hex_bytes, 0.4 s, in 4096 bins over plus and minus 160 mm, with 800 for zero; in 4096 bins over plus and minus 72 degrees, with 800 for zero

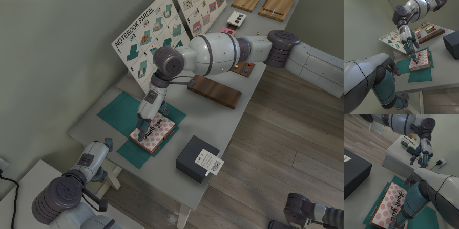R -64 761 453, -1 100 -2, -62 -2 -79, 93, tips 22 -17 151, 23 131 152, 7 61 110. L -210 744 296, 4 96 27, -15 28 -95, 40, tips 22 -17 146, 22 -99 146, 8 -54 93. Base. Camera 836, 1 84 55, 100 -1 0

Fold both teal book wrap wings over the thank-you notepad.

7FD7FA7FF8008008004C77F782680A8008008008047F87D08007FB808800800800AA5800800800800800800800800800800800800
